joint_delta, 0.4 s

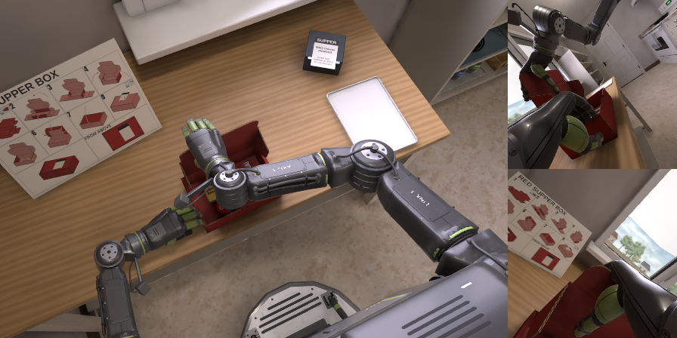R joints 70 -1 -83 80 9 -80 80, 584 108 990, 41 0 -91, 91 5 41, 96, tips 15 -12 123, 21 106 124, 4 106 125, -12 107 122, -29 104 102. L joints 21 39 -23 73 118 -75 -93, 447 193 851, 8 -59 -80, -10 79 -60, 31, tips 15 -24 124, 20 -70 125, 4 -70 125, -12 -71 121, -28 -72 109. Torso joints 464. Base. Camera 148 166 1885, 34 -17 -92, -42 -91 1

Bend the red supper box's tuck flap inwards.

R452510448510383516580500t500500500m500500500l501500500 L502499494497491499500485t500500500i500510498m500499501l500499500 T499 B500500500
